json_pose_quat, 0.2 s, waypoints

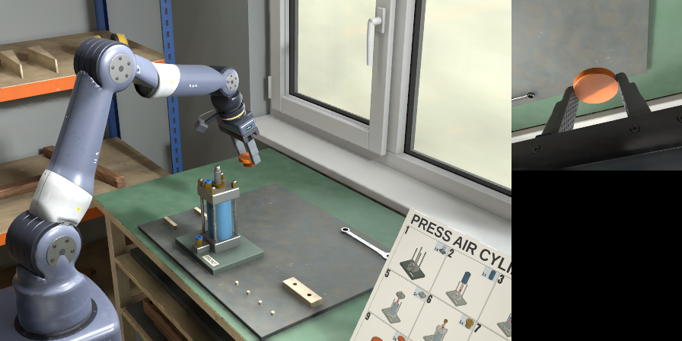R 631 133 181, 34 1 -94, -1 100 0, 50. Base. Camera -233 -1166 826, 52 76 -40, 82 -57 -2
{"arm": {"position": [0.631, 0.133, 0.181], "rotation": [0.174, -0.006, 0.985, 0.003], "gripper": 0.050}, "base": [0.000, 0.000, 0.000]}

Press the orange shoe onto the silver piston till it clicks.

{"arm": {"position": [0.593, 0.106, 0.205], "rotation": [0.168, -0.003, 0.986, -0.001], "gripper": 0.040}}
